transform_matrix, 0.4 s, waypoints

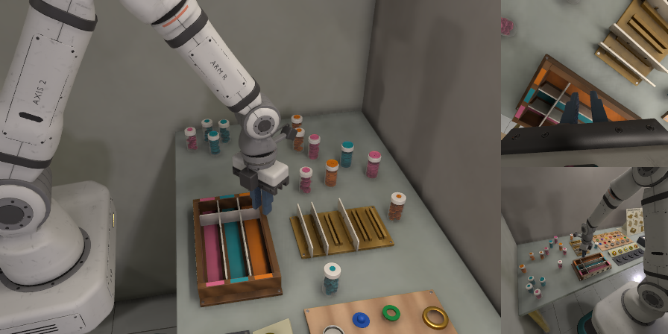R 491 45 67, 1 0 -100, 59 -81 1, 18. Base. Camera 347 -622 704, 14 78 -61, 97 -22 -5
matrix: 0.809 0.588 0.007 0.491 0.588 -0.809 -0.002 0.045 0.005 0.006 -1.000 0.067; gripper: 0.018
base: 0.000 0.000 0.000

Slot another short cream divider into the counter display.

matrix: 0.468 0.884 0.006 0.533 0.884 -0.468 -0.001 0.022 0.002 0.006 -1.000 0.068
